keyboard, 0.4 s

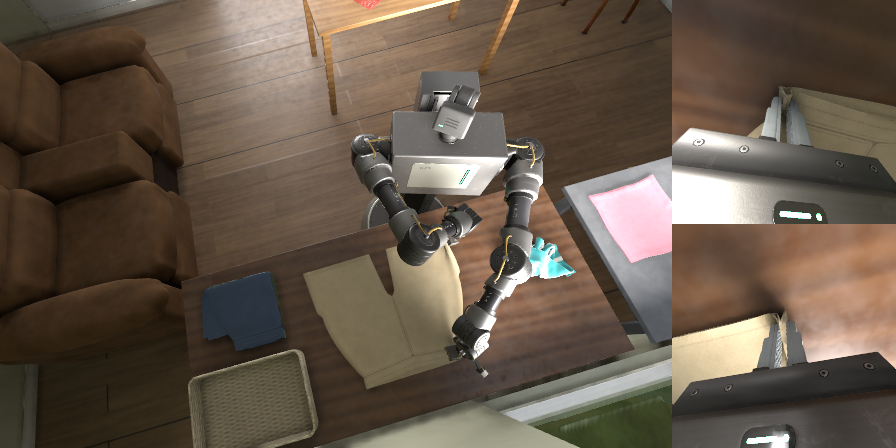R 355 1351 433, -2 100 10, 97 0 24, 9. L 355 1349 -8, 2 99 -13, -97 -1 -25, 9. Base. Camera 1367, -6 93 35, 100 7 0

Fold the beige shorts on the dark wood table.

R> f1 x2 L> a1 r1 x4
